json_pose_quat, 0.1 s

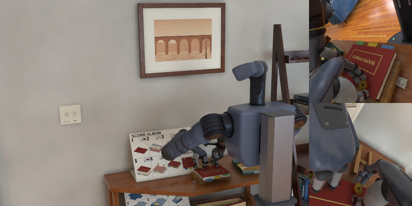R 497 -10 69, 0 0 -100, 98 -20 0, 31, tips 15 24 124, 23 70 126, 6 70 125, -10 41 65, -22 39 58. L 493 99 70, 0 -1 -100, 55 83 0, 20, tips 15 -28 124, 24 -64 126, 6 -63 125, -10 -43 55, -22 -42 51. Base. Camera -1315 901 886, 94 -27 -20, -28 -96 -3
{"right": {"position": [0.497, -0.010, 0.069], "rotation": [0.002, 0.773, 0.634, 0.000], "gripper": 0.031, "thumb": [0.015, 0.024, 0.124], "index": [0.023, 0.070, 0.126], "middle": [0.006, 0.070, 0.125], "ring": [-0.010, 0.041, 0.065], "little": [-0.022, 0.039, 0.058]}, "left": {"position": [0.493, 0.099, 0.070], "rotation": [0.003, 0.288, 0.958, -0.003], "gripper": 0.020, "thumb": [0.015, -0.028, 0.124], "index": [0.024, -0.064, 0.126], "middle": [0.006, -0.063, 0.125], "ring": [-0.010, -0.043, 0.055], "little": [-0.022, -0.042, 0.051]}, "base": [0.000, 0.000, 0.000]}

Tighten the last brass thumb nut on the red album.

{"right": {"position": [0.497, -0.010, 0.070], "rotation": [0.002, 0.715, 0.699, 0.000], "thumb": [0.014, 0.023, 0.124], "ring": [-0.010, 0.040, 0.066], "little": [-0.021, 0.039, 0.059]}, "left": {"position": [0.492, 0.100, 0.071], "rotation": [0.004, 0.199, 0.980, 0.002], "gripper": 0.027, "thumb": [0.015, -0.024, 0.124], "index": [0.024, -0.068, 0.126], "middle": [0.006, -0.067, 0.125], "ring": [-0.010, -0.043, 0.056], "little": [-0.021, -0.041, 0.051]}}
